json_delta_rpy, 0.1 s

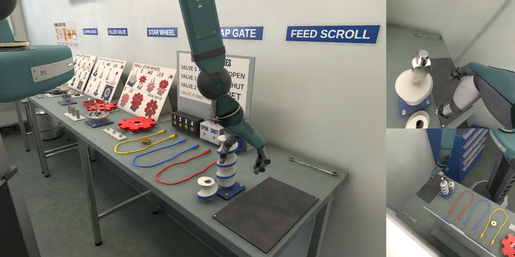R 568 42 945, -15 18 -97, 96 -22 -19, 76, tips 15 1 124, 24 92 126, 7 92 125. Camera 390 -533 1268, 9 93 -36, 100 -9 1

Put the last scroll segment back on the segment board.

{"arm": {"position": {"x": -4.7, "y": 1.2, "z": -1.4}, "rotation": {"roll": 1.6, "pitch": -2.7, "yaw": -3.0}}}
